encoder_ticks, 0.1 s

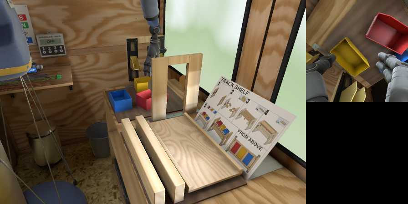R joints 97 2 -127 71 -56 21 -50, 866 80 175, -5 3 -100, -85 -53 2, 121, tips 0 -73 177, 15 71 178, -15 71 179. Torso joints 868. Base. Camera 173 -1077 661, 45 75 -48, 86 -51 0
3154,2071,606,2855,1408,2286,1480,121,0,-73,177,15,71,178,-15,71,179,868,0,0,2048

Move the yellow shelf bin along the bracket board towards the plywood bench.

3151,2041,598,2843,1407,2277,1329,122,0,-73,177,15,71,178,-15,71,179,866,0,0,2048
